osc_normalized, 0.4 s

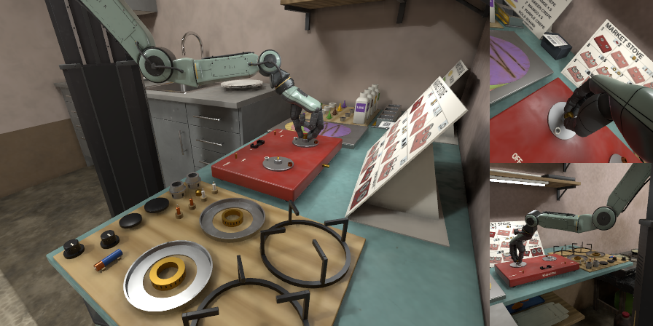R 256 660 84, 0 1 -100, 59 81 0, 10, tips 18 42 148, 31 69 149, 8 72 150, -13 49 73. Base. Camera 1006 258 373, -88 21 -43, 26 97 -4

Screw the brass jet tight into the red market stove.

[-0.003, 0.001, -0.005, -0.002, 0.003, -0.652, 1.00, 0.007, 0.011, -0.006, 0.000, 0.000, 0.000, -0.002, -0.008, -0.006, 0.000, 0.007, -0.017, 0.000, 0.000, 0.000]
